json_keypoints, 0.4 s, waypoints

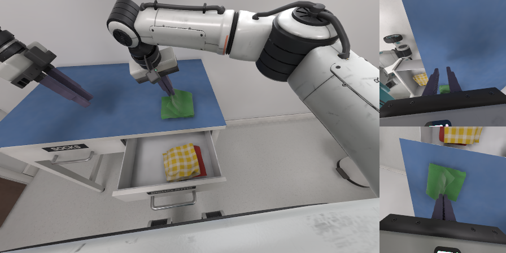R 569 14 837, 36 -23 -90, -1 97 -25, 3. L 527 298 860, 3 -42 -91, 100 8 0, 25. Base. Head -7 52. Camera 145 -9 1147, 62 -7 -78, -12 -99 0
{"right": {"points": [526.3, 42.4, 945.1, 569.1, 3.2, 839.5, 569.0, 25.2, 833.7]}, "left": {"points": [523.4, 348.3, 968.5, 549.7, 299.5, 859.6, 504.6, 295.9, 859.8]}, "base": [0.0, 0.0, 0.000], "head": [-0.121, 0.902]}

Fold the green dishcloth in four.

{"right": {"points": [525.4, 44.6, 943.7, 568.9, 5.0, 838.5, 568.6, 27.5, 832.5]}, "left": {"points": [523.4, 348.1, 968.6, 549.7, 299.3, 859.8, 504.5, 295.7, 859.9]}, "base": [0.1, -0.1, 0.000]}
